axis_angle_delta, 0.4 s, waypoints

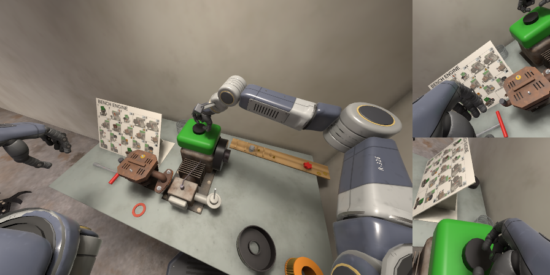R 548 63 267, -4 5 -100, 71 70 1, 16, tips 17 25 106, 17 69 108, 6 43 74, -10 40 66, -22 39 60. L 297 435 362, 0 -1 -100, -99 17 0, 35, tips 15 -22 124, 21 -72 126, 4 -72 125, -13 -73 121, -28 -74 110. Base. Head 5 47. Camera 113 8 673, 68 5 -73, 8 -100 0

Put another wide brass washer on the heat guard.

right position: 2.5 -14.5 -1.9; rotation: -0.15 -0.07 -0.99 16.5; gripper: 1.6; thumb: 0.0 0.0 0.0; index: 0.0 0.0 0.0; middle: 0.0 0.0 0.0; ring: 0.0 0.0 0.0; little: 0.0 0.0 0.0
left position: 0.0 0.0 0.0; thumb: 0.0 0.0 0.1; index: 0.0 0.0 0.0; middle: 0.0 0.0 0.0; ring: 0.0 0.0 0.0; little: -0.1 0.1 0.0
base: 0.0 0.0 0.0
